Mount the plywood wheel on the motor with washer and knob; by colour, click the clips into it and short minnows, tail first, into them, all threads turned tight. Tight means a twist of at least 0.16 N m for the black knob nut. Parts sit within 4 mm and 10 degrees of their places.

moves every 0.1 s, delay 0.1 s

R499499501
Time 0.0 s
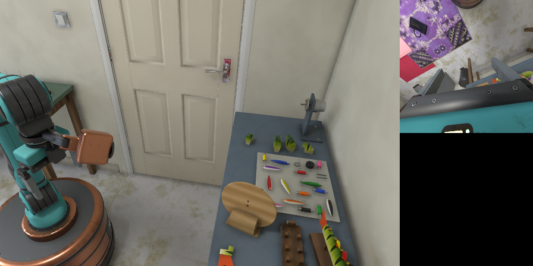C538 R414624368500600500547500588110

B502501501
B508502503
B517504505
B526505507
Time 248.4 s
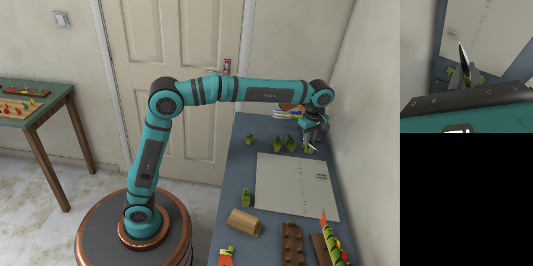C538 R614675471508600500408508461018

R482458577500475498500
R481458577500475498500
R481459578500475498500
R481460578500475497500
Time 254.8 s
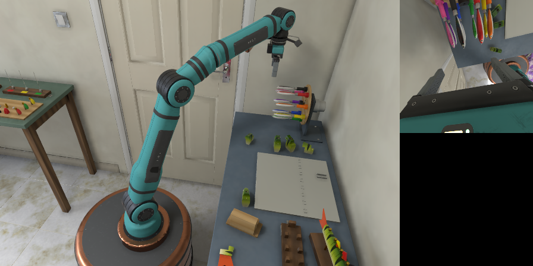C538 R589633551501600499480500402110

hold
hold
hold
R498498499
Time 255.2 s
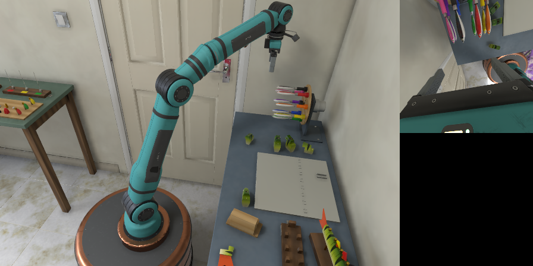C538 R586629552501600499480500402110

hold
hold
hold
hold
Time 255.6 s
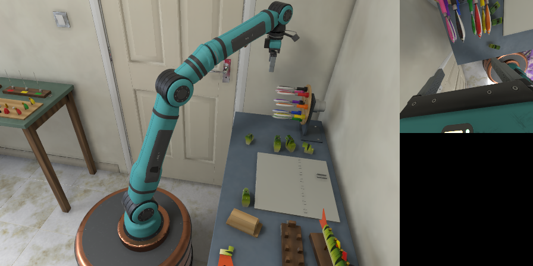C538 R586629552501600499480500402110

hold
hold
hold
hold
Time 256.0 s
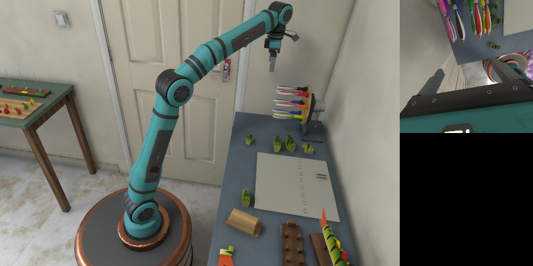C538 R586629552501600499480500402110

done
